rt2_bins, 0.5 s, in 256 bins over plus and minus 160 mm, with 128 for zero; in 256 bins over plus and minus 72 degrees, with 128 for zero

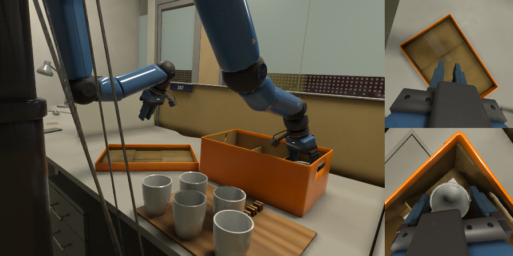R 670 -281 92, 33 -19 -93, -50 -87 0, 91. L 419 308 206, -5 50 -86, 99 11 0, 22. Base. Camera -203 -524 387, 73 65 -21, 68 -74 5

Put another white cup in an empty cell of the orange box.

0 127 128 151 128 128 128 10 128 128 128 128 128 128 194 128 128 128
